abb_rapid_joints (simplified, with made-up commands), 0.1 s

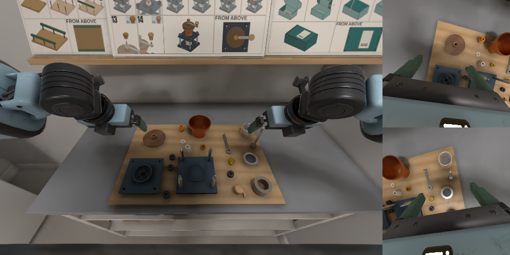R joints 129 59 -99 128 75 -80 -110, 477 -250 1034, 43 0 -90, 0 -100 0, 110. L joints 124 53 -93 127 74 -84 -104, 480 210 1038, 45 0 -90, 0 -100 1, 110. Torso joints 438. Base. Head 0 46. Camera 177 0 1351, 70 0 -72, 0 -100 0
T_ROB_R: MoveAbsJ [128.6,59.4,-98.5,127.8,75.2,-79.8,-110.1], v10, fine, tool0;
T_ROB_R: g_MoveTo 110.0;
T_ROB_L: MoveAbsJ [124.1,52.8,-92.7,127.1,73.6,-83.6,-104.1], v10, fine, tool0;
T_ROB_L: g_MoveTo 110.0;
Set_torso [438.4];
Set_base [0.0,0.0,0.0];
Set_head [0.0,45.7];

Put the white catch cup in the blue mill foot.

T_ROB_R: MoveAbsJ [127.2,57.4,-99.0,124.1,74.7,-79.6,-109.5], v150, fine, tool0;
T_ROB_R: g_MoveTo 72.0;
T_ROB_L: MoveAbsJ [122.8,52.3,-93.2,127.5,73.7,-83.6,-103.2], v60, fine, tool0;
T_ROB_L: g_MoveTo 84.0;
Set_base [0.0,-0.1,0.0];
Set_head [0.0,45.6];
